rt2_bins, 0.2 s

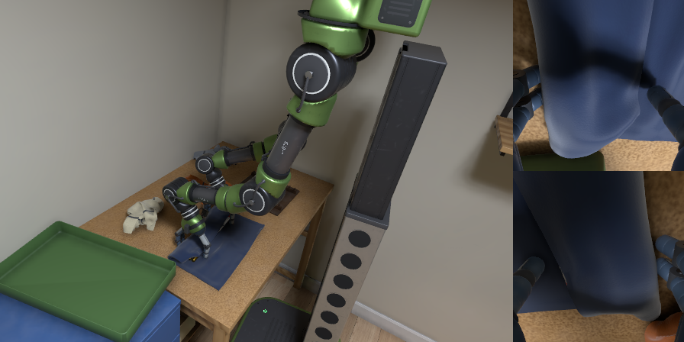R 407 -48 25, -4 1 -100, 99 -14 -4, 103, tips 0 -61 146, 12 59 146, -12 59 147. L 406 162 26, -2 0 -100, -99 13 2, 92, tips 0 55 145, 12 -54 146, -12 -54 147. Base. Camera -36 956 939, 25 -81 -52, -92 -37 13

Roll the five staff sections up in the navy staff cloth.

0 127 128 137 126 121 128 47 128 128 128 128 128 128 128 128 128 127 128 137 126 114 128 68 128 128 128 128 128 128 128 128 128 128 128 128
